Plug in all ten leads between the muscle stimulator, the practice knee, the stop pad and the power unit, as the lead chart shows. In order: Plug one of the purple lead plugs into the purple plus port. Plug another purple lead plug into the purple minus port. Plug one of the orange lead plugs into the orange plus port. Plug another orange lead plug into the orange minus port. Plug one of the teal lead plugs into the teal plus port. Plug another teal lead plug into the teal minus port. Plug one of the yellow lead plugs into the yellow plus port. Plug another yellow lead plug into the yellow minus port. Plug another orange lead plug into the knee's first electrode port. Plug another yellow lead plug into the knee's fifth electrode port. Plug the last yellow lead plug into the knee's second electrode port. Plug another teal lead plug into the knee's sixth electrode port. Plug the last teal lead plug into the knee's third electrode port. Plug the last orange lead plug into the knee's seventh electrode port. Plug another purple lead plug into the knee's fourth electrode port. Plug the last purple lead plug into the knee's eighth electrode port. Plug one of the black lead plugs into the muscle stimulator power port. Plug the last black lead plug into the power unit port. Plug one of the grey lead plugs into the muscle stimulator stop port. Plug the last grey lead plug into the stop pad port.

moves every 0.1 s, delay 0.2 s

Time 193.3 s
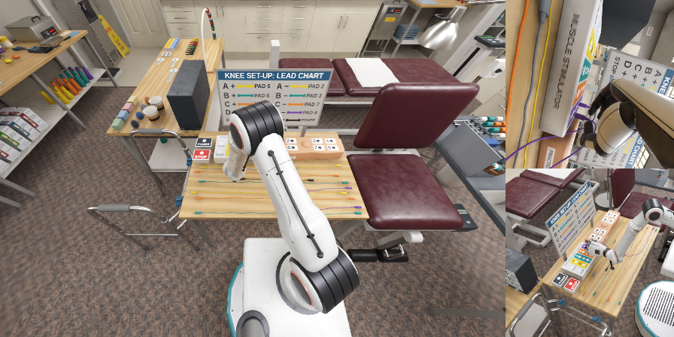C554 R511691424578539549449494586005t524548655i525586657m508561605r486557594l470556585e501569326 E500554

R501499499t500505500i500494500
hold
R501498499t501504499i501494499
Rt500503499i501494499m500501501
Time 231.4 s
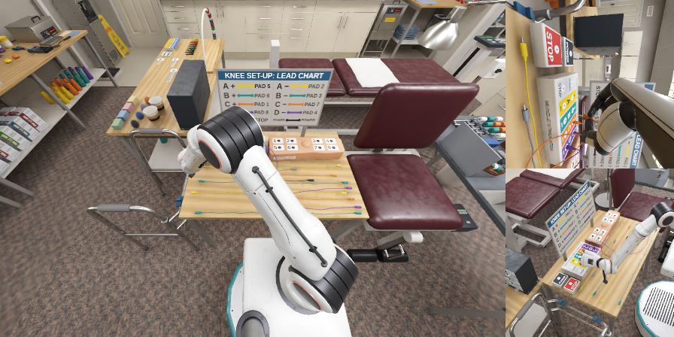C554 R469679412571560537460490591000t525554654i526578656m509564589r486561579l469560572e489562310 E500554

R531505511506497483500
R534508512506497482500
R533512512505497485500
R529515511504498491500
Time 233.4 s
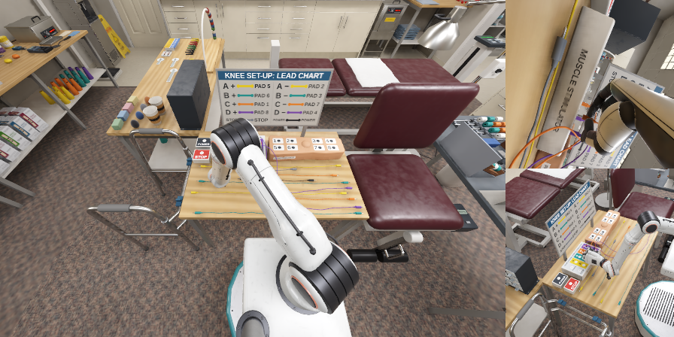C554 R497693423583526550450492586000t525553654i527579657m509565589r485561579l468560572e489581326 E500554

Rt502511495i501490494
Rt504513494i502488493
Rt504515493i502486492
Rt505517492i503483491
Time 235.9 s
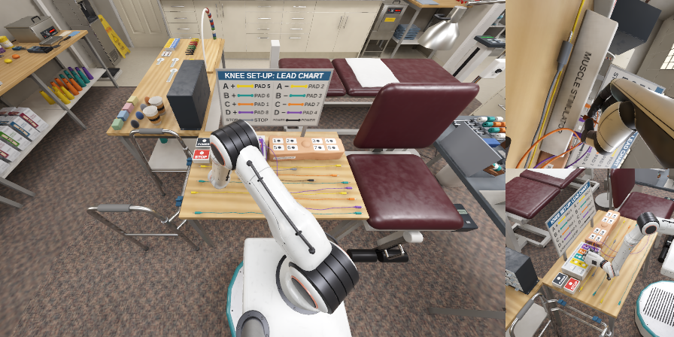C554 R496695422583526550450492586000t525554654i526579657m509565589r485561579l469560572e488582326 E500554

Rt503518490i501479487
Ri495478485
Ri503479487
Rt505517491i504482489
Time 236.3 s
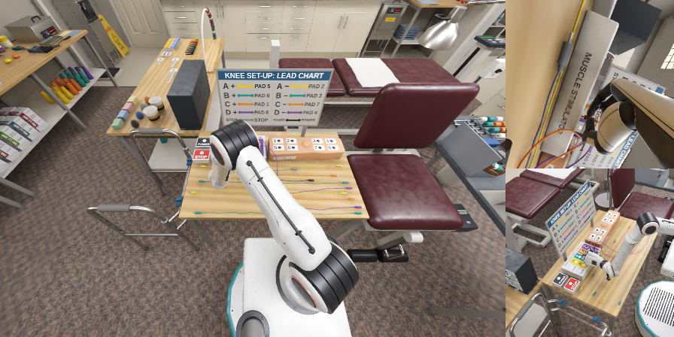C554 R496695422583526550450492586000t523554654i526580658m509565589r485561579l469560572e488582326 E500554

hold
Rt504515492i503484491
Rt504511494i503488493m500500499r500501498l500500499
Rt504509495i502490494r500501499
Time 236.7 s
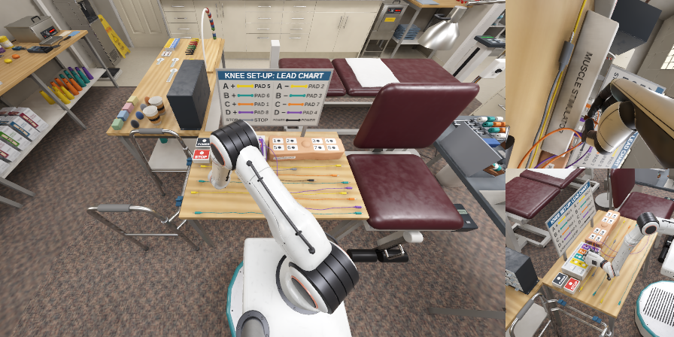C554 R496695422583526550450492586000t524554655i526579657m509565589r485561579l469560572e488582326 E500554

R501500498t504511494i502488493l501500500
R501501499t504513493i503486492m500500501l501500501
R502501500t503515492i503484491
R502501499t504517491i504483490
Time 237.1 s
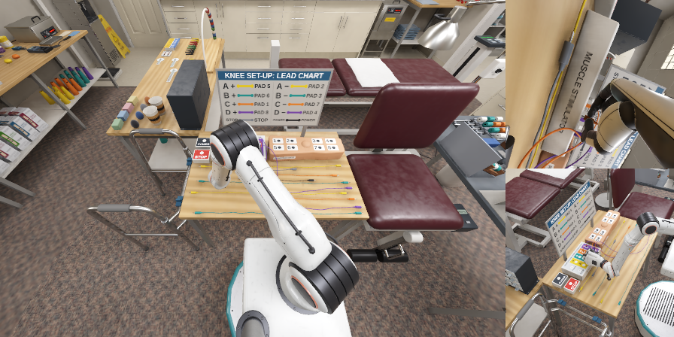C554 R496695422583526550450492586000t525553655i526579657m509565588r486562578l468560571e488582326 E500554

R501501497t504519489i503481488
Rr500499500
hold
hold
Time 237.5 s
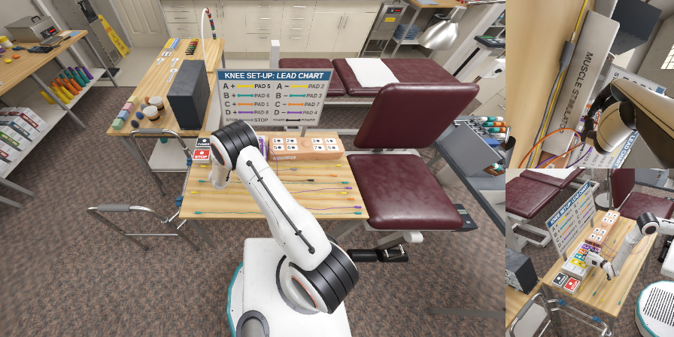C554 R496695422583526550450492586000t525554655i526579657m509565589r486562579l468560572e488583327 E500554

hold
R502498498
R501494498
R501492499
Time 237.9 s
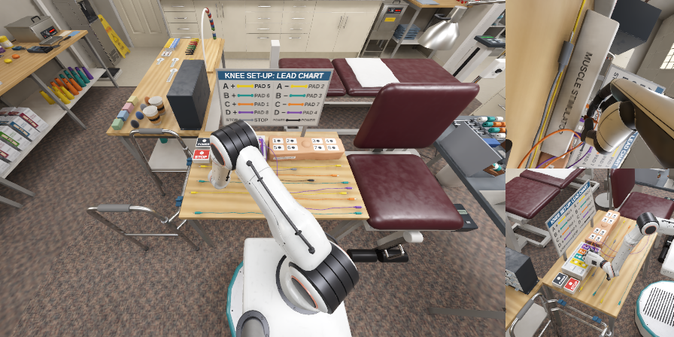C554 R496695423583526550450491586000t526554655i528579657m509565589r486561579l468560572e488583326 E500554

R500492499
R500494501t503515492i500485491r500501499
Rt503511495i500489494m500500498l500500499
Rt503508496i501492496m500500499
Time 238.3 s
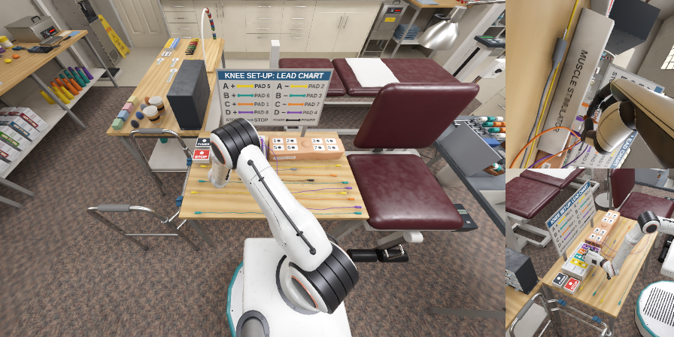C554 R496693423583526550450492586000t525554655i528578657m509565589r486561579l468560572e489581326 E500554

Rt503509495l501500500
hold
R501499499m500500501r499500500l501500501
R502501500
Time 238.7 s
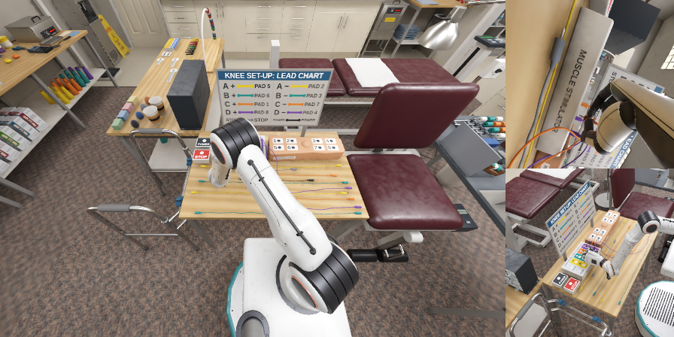C554 R496693423583526550450492586000t525553655i526578657m509565588r486562578l468560571e489580326 E500554

R503504500
R502504500
R501504500
R501504499
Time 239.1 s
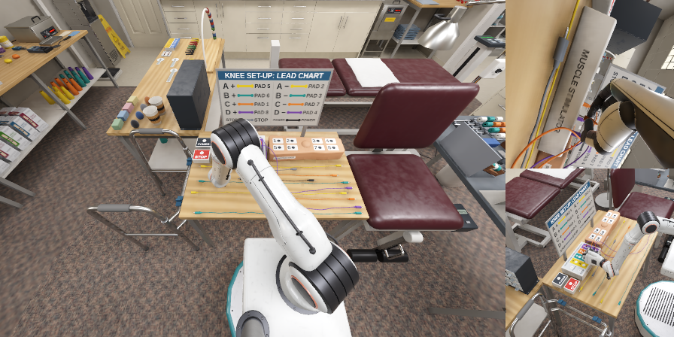C554 R497694423583526550450492586000t525553655i526578657m509565588r485562579l468560572e489581326 E500554

R501504498
Rt503512494i502490495
Rt503513493i502488493
Rt503515492i502486492
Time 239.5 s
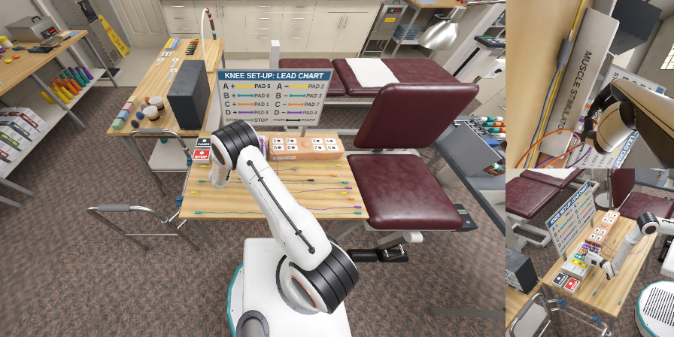C554 R496695423583526550450492586000t526553655i526579657m509565589r485562579l468560572e489583327 E500554

Rt504517491i503484491
Rt504520489i504482489
R502500499m500499500
R502497498i501481488
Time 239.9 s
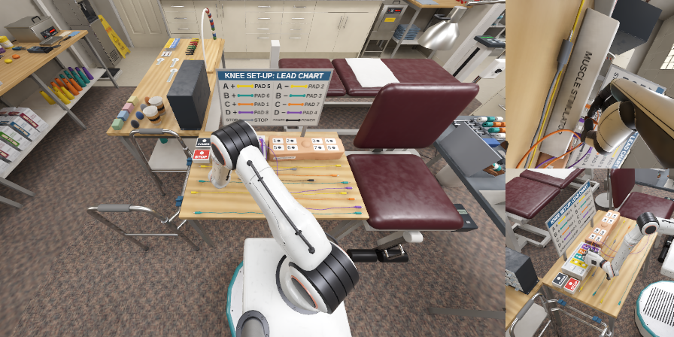C554 R496695424583526550450492586000t526553655i528579657m509565589r485562579l468560572e489583327 E500554

R501492499i504483490
R500491499t504515492i502487493m500500499
Rt504511494i502491495m500501499r500500499l500500499
R500497499t504510495i502492496
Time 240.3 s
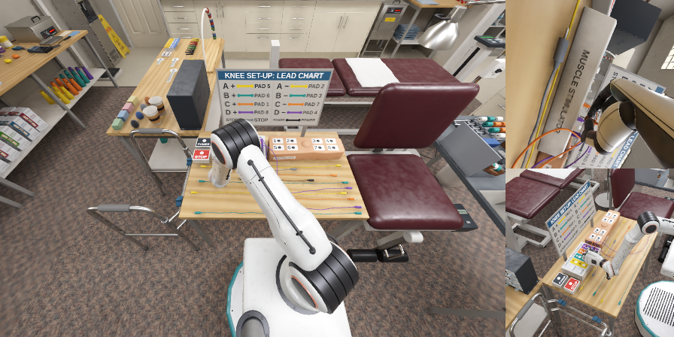C554 R497693423583526550450492586000t525553655i526579657m509564589r485562579l468560572e489581326 E500554

Rl501500500
Rm500500501r500500501
hold
hold
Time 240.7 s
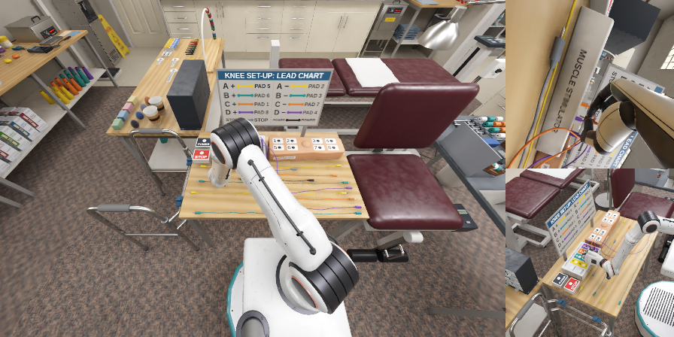C554 R496693423583526550450492586000t526553655i527579657m509565588r485562578l468560571e489580326 E500554

R500501497
R500503495499500500500
R500505496
R501505498
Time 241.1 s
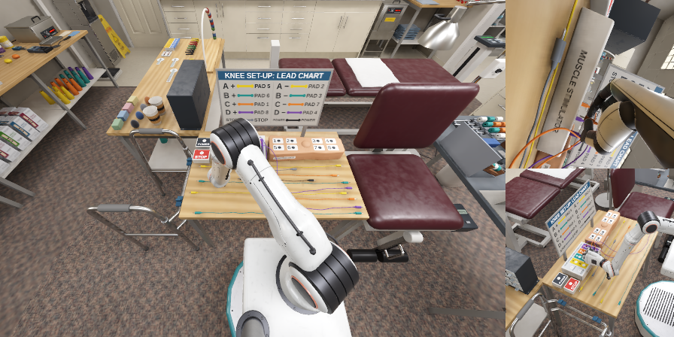C554 R496693422583526550450492586000t526553655i527579657m509565588r486562579l469560571e489581326 E500554

R501505499
R501504499
R501504498t502512494i501490495l501500501
R502504498t503514492i502488493
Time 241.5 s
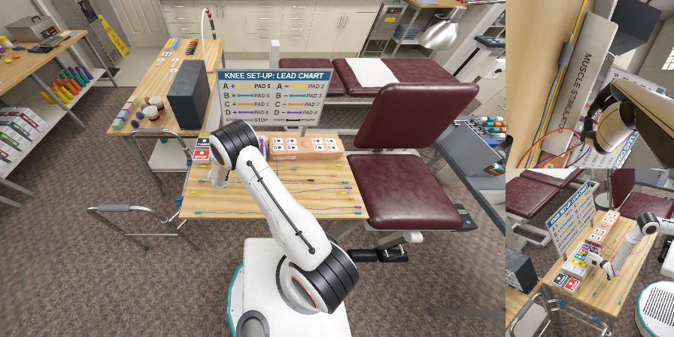C554 R496695422583526550450493586000t526553655i527579657m509565588r486562579l469560571e488582326 E500554

Rt503516491i502486492
Rt503517490i503485491
R502502499t504520488i504482489
R502499499
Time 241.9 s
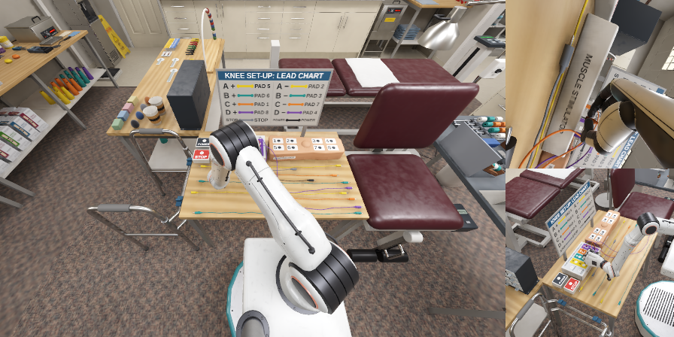C554 R496696422583526550450493586000t525553655i526579657m509565588r486562580l469560572e488582326 E500554

R502496499t504520489
R501493500
R500492500t503516491i503486492r500500499
R501494499t502512494i502490495m500500499r500501498l500500499
